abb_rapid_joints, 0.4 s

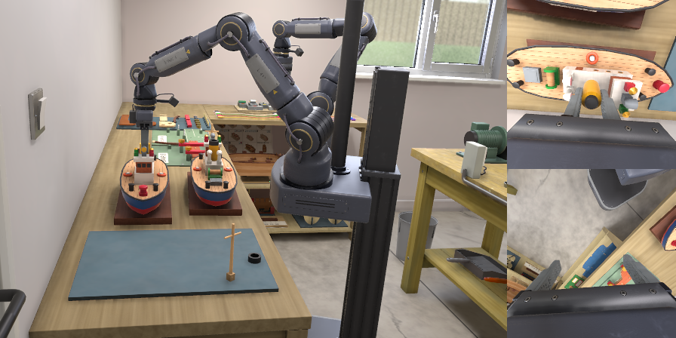R joints -9 -23 -28 108 -30 86 8, 228 -421 324, 0 1 -100, 43 90 1, 110. L joints -19 44 -19 76 -8 64 29, 559 170 177, 0 0 -100, -35 94 0, 30. Torso joints 553. Base. Camera 4 1571 563, 15 -95 -28, -98 -17 6
T_ROB_R: MoveAbsJ [-9.1,-23.2,-28.5,108.3,-29.6,86.0,7.8], vmax, fine, tool0;
T_ROB_R: g_MoveTo 110.0;
T_ROB_L: MoveAbsJ [-19.1,43.9,-18.9,76.0,-7.9,63.7,28.9], vmax, fine, tool0;
T_ROB_L: g_MoveTo 30.1;
Set_torso [553.3];
Set_base [0.0,0.0,0.0];

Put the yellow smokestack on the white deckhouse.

T_ROB_L: MoveAbsJ [-18.3,44.9,-18.6,76.7,-7.6,61.8,28.4], vmax, fine, tool0;
T_ROB_L: g_MoveTo 0.3;
Set_base [0.2,0.0,0.0];
